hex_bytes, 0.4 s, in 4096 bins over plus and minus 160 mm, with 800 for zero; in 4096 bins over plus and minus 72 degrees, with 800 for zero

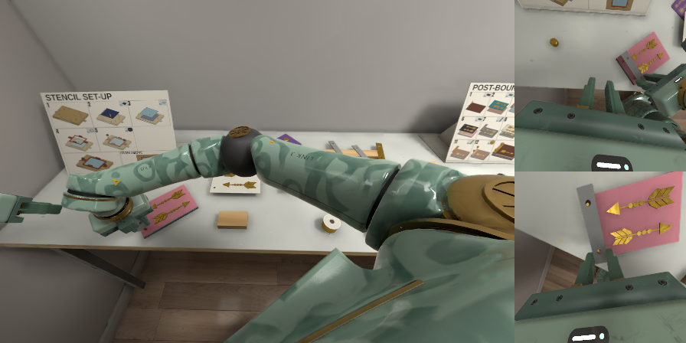R -329 481 244, -13 98 18, 79 -1 61, 22. L -478 368 226, 8 88 47, 98 0 -17, 19. Base. Head -34 47. Camera 538, 0 73 68, 100 0 0

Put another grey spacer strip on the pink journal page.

7F67F58617F67FF802FEF800800800800800800D33800800800800800
